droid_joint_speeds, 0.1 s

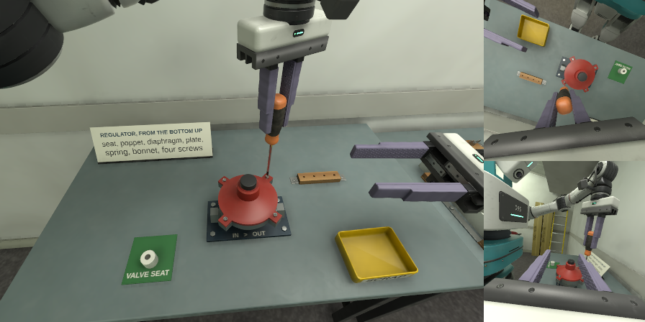R joints 5 66 -5 105 155 -74 96, 374 -201 240, 0 100 0, 100 0 0, 70. L joints 111 -4 -88 59 -72 101 -82, 478 -60 256, 0 0 -100, -54 84 0, 29. Torso joints 369. Base. Head 0 46. Camera 151 0 489, 70 0 -72, 0 -100 0

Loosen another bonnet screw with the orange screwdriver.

[0.00, 0.00, 0.00, 0.00, 0.00, 0.00, 0.00, 0.45, -0.02, -0.01, 0.02, -0.02, -0.01, 0.00, -2.21, 1.00, -0.001, 0.000, 0.000, 0.00, 0.00, 0.00]
